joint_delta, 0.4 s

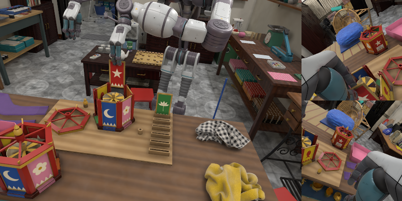R joints 67 84 -56 117 -108 58 -154, 603 -437 345, 0 0 -100, 98 18 0, 26, tips 22 35 153, 30 82 155, 6 81 154. L joints 85 15 -80 101 35 -107 97, 686 -103 303, 5 3 -100, -92 -39 -6, 0, tips 21 -46 153, 30 -66 155, 6 -67 154. Torso joints 549. Camera 1465 425 694, -77 -33 -54, -44 89 8

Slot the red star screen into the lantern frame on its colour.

R500500500500500500500499t500500500i500500500m500500500 L452502451476447556527499t502488496i499509496m500505498
